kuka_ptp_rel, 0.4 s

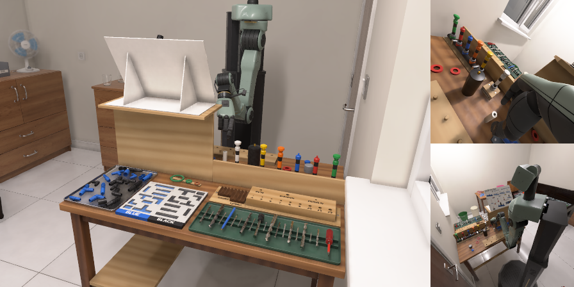R joints 35 7 132 17 -104 -19, 482 -192 140, 1 0 -100, 99 -12 1, 28, tips 20 23 149, 19 89 150, 8 52 89, -14 48 79. Torso joints 610. Base. Camera 1927 -451 642, -93 13 -35, 13 99 2

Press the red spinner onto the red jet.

PTP_REL {A1 15.51, A2 -5.03, A3 0.53, A4 7.23, A5 1.30, A6 -10.46}
GRIP(28.3)
